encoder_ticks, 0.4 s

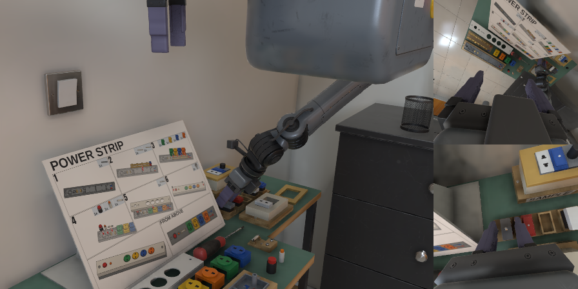R joints 8 61 -63 103 3 -38 -105, 395 -331 45, 56 0 -83, 0 -100 0, 38. L joints 130 13 -103 122 -62 32 -134, 323 -7 490, -2 -5 -100, 39 -92 3, 94. Torso joints 691. Base. Camera -194 589 549, 54 -79 -30, -82 -57 4
2134,2741,1334,3216,2079,1613,857,38,3532,2199,881,3433,1338,2410,523,94,691,0,0,2048

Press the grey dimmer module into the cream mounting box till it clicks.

2135,2739,1334,3214,2072,1609,859,0,3532,2199,881,3433,1338,2410,523,94,691,0,0,2048
